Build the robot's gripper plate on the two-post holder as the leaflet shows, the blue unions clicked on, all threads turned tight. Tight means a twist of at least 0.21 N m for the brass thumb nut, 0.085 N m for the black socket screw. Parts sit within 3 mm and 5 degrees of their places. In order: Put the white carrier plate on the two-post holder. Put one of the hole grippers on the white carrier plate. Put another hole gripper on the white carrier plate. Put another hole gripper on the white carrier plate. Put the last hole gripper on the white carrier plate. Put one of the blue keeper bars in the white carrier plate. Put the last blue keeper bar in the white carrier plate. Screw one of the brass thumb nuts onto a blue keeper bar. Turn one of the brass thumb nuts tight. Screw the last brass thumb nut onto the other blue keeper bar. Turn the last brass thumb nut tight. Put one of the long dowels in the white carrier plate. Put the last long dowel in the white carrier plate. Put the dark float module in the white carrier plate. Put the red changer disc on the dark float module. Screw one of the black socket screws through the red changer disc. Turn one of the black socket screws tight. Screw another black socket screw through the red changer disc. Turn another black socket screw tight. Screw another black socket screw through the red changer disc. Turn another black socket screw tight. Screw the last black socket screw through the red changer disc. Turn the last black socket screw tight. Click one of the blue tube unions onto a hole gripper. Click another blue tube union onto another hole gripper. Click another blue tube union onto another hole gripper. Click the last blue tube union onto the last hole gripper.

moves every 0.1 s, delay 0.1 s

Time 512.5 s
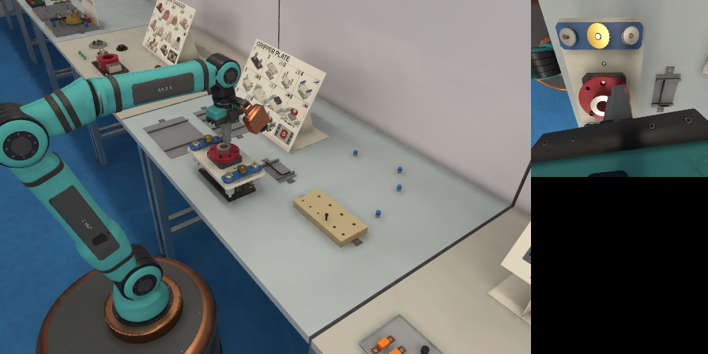C536 R469682542500600500581499558000

R498504499500572500500
R498504499500572501500
R498504499500572501500
R498504500500568501500
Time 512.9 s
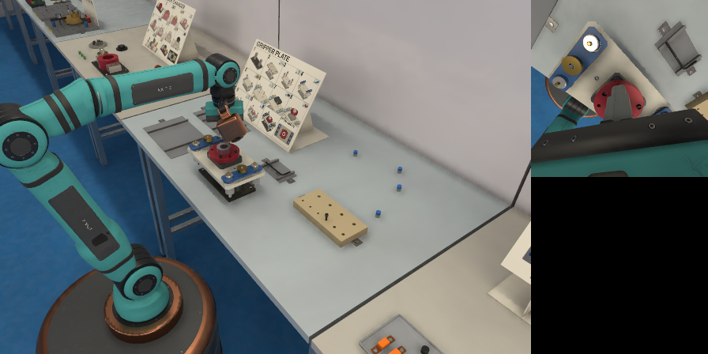C536 R469682542501600501599499487000

R498504500500551501500
hold
hold
hold
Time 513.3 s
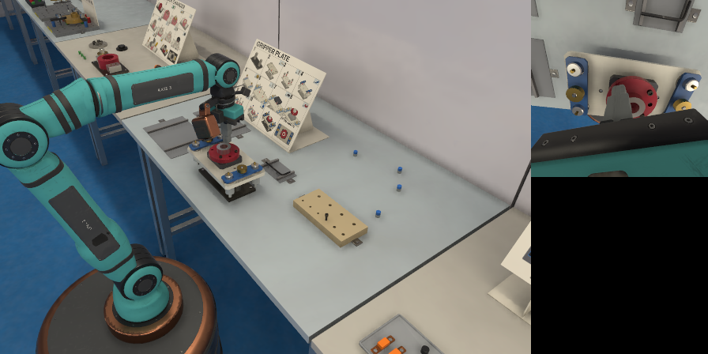C536 R469682542501600500580499439000

hold
hold
R498500500
R498496500500496501500
R498496500500477501500
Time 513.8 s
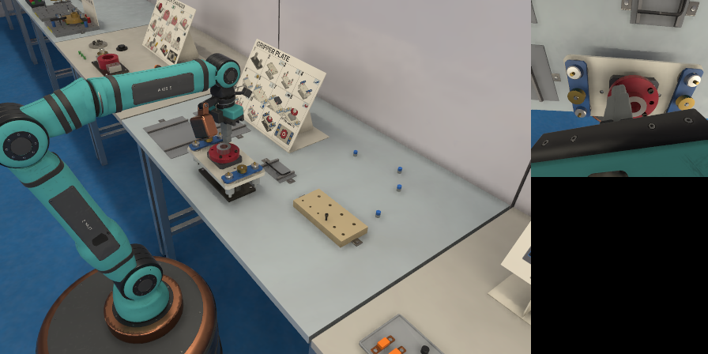C536 R469682542501600500578500438000

R498496500500455500500
R499497500500436500500
R499498499500426500500
R499498499500423500500
